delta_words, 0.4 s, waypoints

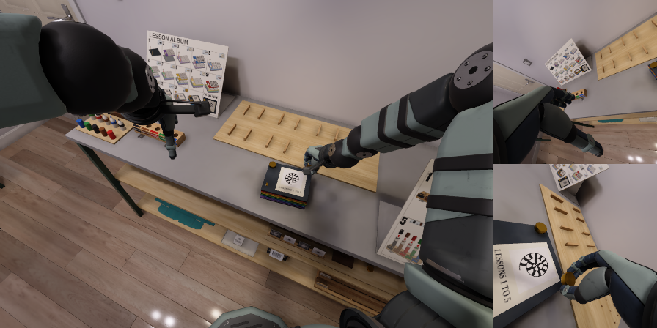R 209 564 444, 2 100 1, -15 0 99, 20, tips 12 23 104, 20 56 106, 5 56 105, -8 35 49. L -148 306 323, 0 100 0, 21 0 -98, 81, tips 13 10 103, 18 -89 104, 3 -89 105, -11 -90 102. Base. Camera 1458, 0 77 63, 100 0 0

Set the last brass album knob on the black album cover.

R left 70 near 20 ccw 17 close 16t501505499i499496499m500499499r500500500 L right 0 tipaway 0 B500500500
